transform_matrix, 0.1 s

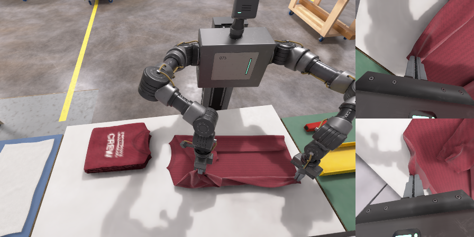R 609 -190 168, 20 -1 -98, -95 24 -20, 2. L 605 295 59, 24 0 -97, -85 -49 -21, 4. Base. Camera 926 -267 956, -61 -3 -79, -1 100 -3
right matrix: -0.235 -0.950 0.204 0.609 -0.971 0.239 -0.006 -0.190 -0.043 -0.200 -0.979 0.168; gripper: 0.002
left matrix: 0.472 -0.848 0.239 0.605 -0.873 -0.487 -0.003 0.295 0.119 -0.207 -0.971 0.059; gripper: 0.004
base: 0.000 0.000 0.000

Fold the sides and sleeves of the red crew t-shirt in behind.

right matrix: -0.227 -0.952 0.203 0.611 -0.973 0.231 -0.004 -0.183 -0.043 -0.199 -0.979 0.168; gripper: 0.000
left matrix: 0.481 -0.844 0.238 0.603 -0.869 -0.495 0.000 0.301 0.117 -0.207 -0.971 0.059; gripper: 0.000
